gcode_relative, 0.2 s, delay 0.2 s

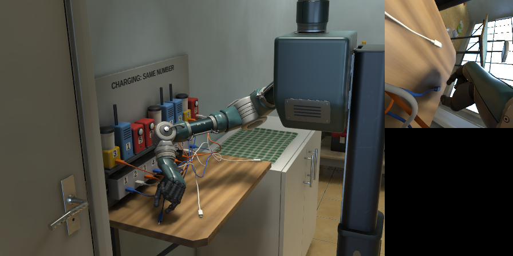R 444 95 46, 24 56 -79, -97 20 -15, 16, tips 15 25 124, 15 68 125, 7 44 74, -10 40 66, -21 39 59. Base. Camera -146 1043 625, 43 -85 -29, -90 -44 -3

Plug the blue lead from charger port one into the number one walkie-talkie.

G91 G1 X2.0 Y1.9 Z-7.4 A0.8 B0.3 C-0.9 S15.7
